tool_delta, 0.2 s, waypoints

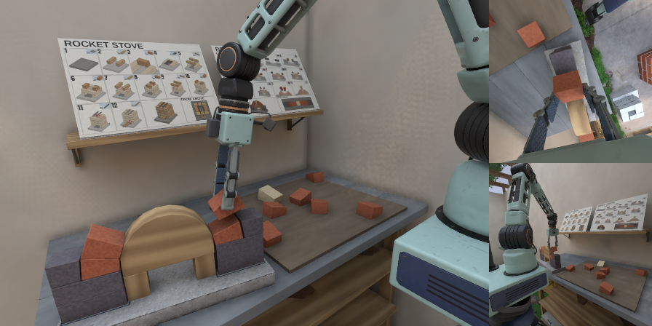R -59 223 535, -18 98 -6, 36 1 -93, 55. Base. Camera 1222, -1 27 96, 100 5 0

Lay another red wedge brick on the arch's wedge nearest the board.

R494501506500499500491 B500500500
